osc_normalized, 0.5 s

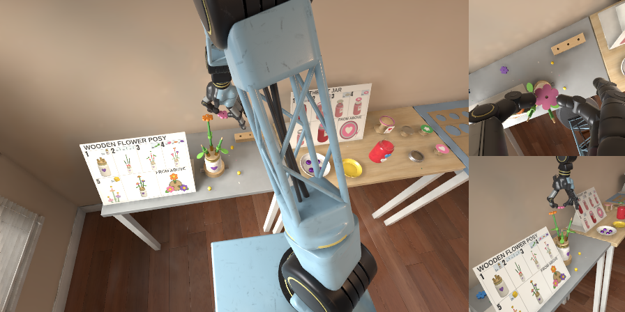R 690 147 319, 17 -2 -99, -42 -91 -6, 34, tips 0 -31 158, 30 95 176, 0 27 160, -30 95 176. Base. Camera 11 194 981, 57 -8 -82, -13 -99 0

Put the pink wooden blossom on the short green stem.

[-0.362, 0.309, -0.051, -0.256, -0.217, 0.388, 0.74, 0.000, 0.000, 0.000, 0.000, 0.000, 0.000, 0.000, 0.007, 0.002, 0.000, 0.000, 0.000, 0.000, 0.000, 0.000]
